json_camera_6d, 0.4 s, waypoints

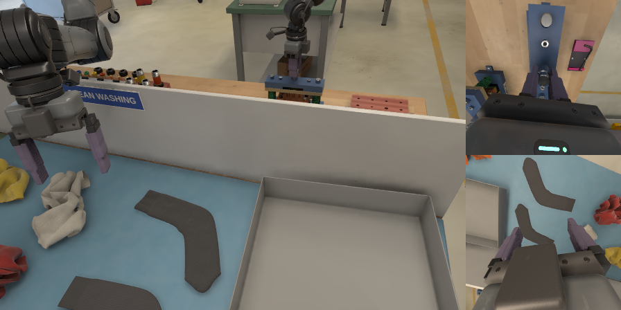R -267 23 526, 13 88 46, -98 18 -6, 94. L 223 -301 1138, 10 74 66, 46 -62 63, 24. Base. Camera 727, -9 -74 -66
{"right": {"position": [-0.267, 0.023, 0.526], "rotation": [0.133, 0.447, -0.885, -0.983, 0.176, -0.058], "gripper": 0.094}, "left": {"position": [0.223, -0.301, 1.138], "rotation": [-0.883, -0.245, 0.401, 0.460, -0.623, 0.632], "gripper": 0.024}, "base": [0.000, 0.000, 0.000]}

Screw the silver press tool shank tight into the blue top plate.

{"right": {"position": [-0.267, 0.023, 0.526], "rotation": [0.133, 0.447, -0.884, -0.983, 0.176, -0.059], "gripper": 0.094}, "left": {"position": [0.223, -0.299, 1.140], "rotation": [-0.229, -0.631, 0.741, 0.969, -0.221, 0.111], "gripper": 0.000}, "base": [0.000, 0.000, 0.000]}
